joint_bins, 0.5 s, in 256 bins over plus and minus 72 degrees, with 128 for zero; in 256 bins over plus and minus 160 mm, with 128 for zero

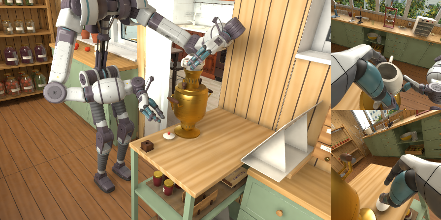R joints 22 29 -53 117 -38 -86 146, 585 -98 104, 78 27 -57, 33 -94 0, 14, tips 21 34 153, 23 82 155, 9 54 93. L joints 70 27 -39 82 101 -94 -7, 673 46 407, -58 -25 -78, -40 92 0, 119, tips 21 14 152, 34 -129 154, 9 -130 154. Torso joints 540. Base. Camera 1365 -955 708, -59 68 -43, 74 67 5

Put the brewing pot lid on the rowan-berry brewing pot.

131 132 126 120 133 146 130 59 128 121 128 127 135 128 128 128 128 133 127 129 125 130 125 130 254 128 128 128 128 128 128 128 128 128 128 128 128 128
